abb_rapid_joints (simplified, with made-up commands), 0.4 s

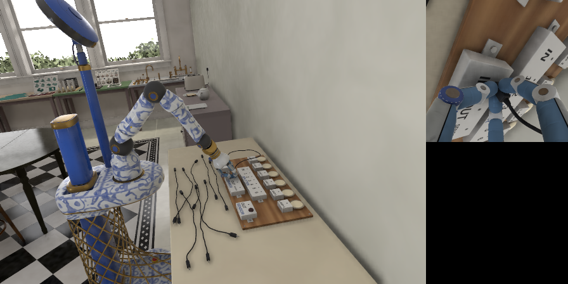R joints 26 36 20 118 38 -6 -52, 590 -69 51, 54 0 -84, 84 -1 54, 5, tips 0 -8 144, 12 4 144, -10 4 145. Torso joints 567. Base. Camera 347 -1290 750, 12 92 -38, 98 -16 -9
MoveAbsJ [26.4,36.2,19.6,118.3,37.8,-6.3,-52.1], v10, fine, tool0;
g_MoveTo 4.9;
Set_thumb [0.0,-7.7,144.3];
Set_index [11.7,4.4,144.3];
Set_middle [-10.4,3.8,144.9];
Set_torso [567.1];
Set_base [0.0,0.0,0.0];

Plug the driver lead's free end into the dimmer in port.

MoveAbsJ [27.0,37.3,20.1,118.1,37.3,-7.0,-52.1], v20, fine, tool0;
g_MoveTo 0.0;
Set_thumb [0.0,-5.9,143.7];
Set_index [-5.6,-0.8,133.9];
Set_middle [7.9,-0.9,133.6];
Set_base [0.1,0.0,0.0];
